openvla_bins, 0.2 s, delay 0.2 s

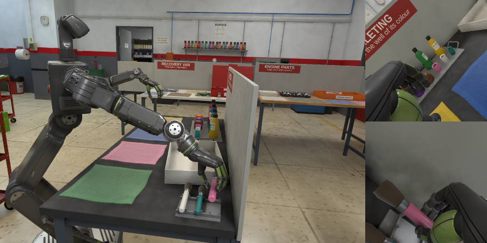R 100 210 798, 13 99 7, 98 -11 -18, 16, tips 16 31 124, 21 63 125, 4 63 125, -12 61 121, -28 60 109. L -188 -167 1695, 24 97 10, -84 16 52, 48, tips 15 -15 125, 21 -79 125, 4 -78 125, -12 -79 121, -28 -81 109. Base. Camera 481, 4 -97 -25

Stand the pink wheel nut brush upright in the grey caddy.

125 106 153 141 124 123 4 128 128 128 128 128 128 128 128 128 128 128 128 128 128 128 128 128 128 128 128 128 127 128 128 128 128 128 128 128 128 128 128 128 128 128 128 128 128 128 128
